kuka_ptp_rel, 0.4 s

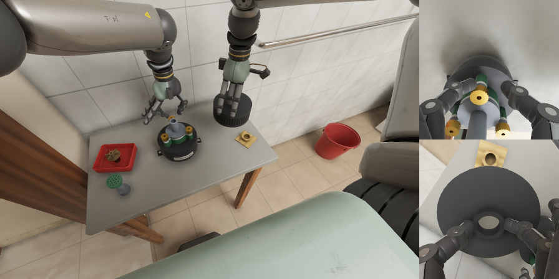R joints 132 38 -127 101 -76 30 8, 538 -260 187, -1 0 -100, -75 66 0, 34, tips 0 -27 144, 23 79 145, 0 25 146, -23 79 145. L joints 119 -10 -130 65 -60 45 -100, 601 -48 128, -2 0 -100, 5 -100 0, 30, tips 0 24 145, 23 -101 130, 0 -24 147, -23 -101 130. Torso joints 638. Base. Camera 127 -27 557, 57 -20 -80, -33 -94 0

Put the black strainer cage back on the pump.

R: PTP_REL {A1 -0.04, A2 0.02, A3 -0.04, A4 -0.09, A5 0.02, A6 0.01, A7 -0.10}
R: GRIP(19.5)
L: PTP_REL {A1 1.22, A2 3.66, A3 2.73, A4 7.05, A5 -0.26, A6 -3.55, A7 2.54}
L: GRIP(28.4)
L: SET_middle({middle_x 0.0, middle_y -2.0, middle_z -0.2})
SET_base({forward 0.6, left -0.3, turn_left -0.04})
